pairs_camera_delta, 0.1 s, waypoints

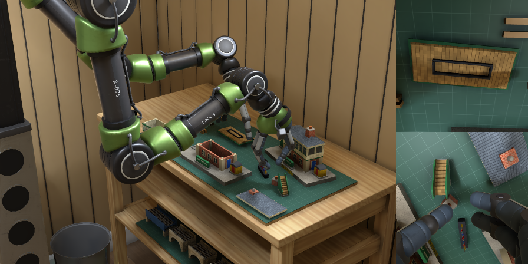R 193 75 1595, 1 90 44, -98 11 -19, 17, tips 0 -18 145, 12 16 146, -12 16 146. L 113 -18 1894, 0 90 44, 53 37 -76, 126, tips 0 75 145, 12 -74 146, -12 -74 147. Base. Camera 862, -1 -90 -44

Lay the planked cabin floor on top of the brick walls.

R: position x=+1 y=+0 z=+0 rotation rx=+0.0 ry=-0.4 rz=+0.0 thumb thumb_x=+0 thumb_y=+1 thumb_z=+0 index index_x=+0 index_y=+0 index_z=+0 middle middle_x=+0 middle_y=+1 middle_z=+1 | L: position x=+1 y=+21 z=+11 rotation rx=-0.1 ry=+0.1 rz=-0.3 thumb thumb_x=+0 thumb_y=+0 thumb_z=+0 index index_x=+0 index_y=+1 index_z=+0 middle middle_x=+0 middle_y=+1 middle_z=+0 | base forward=-1 left=+0 turn_left=+0.0
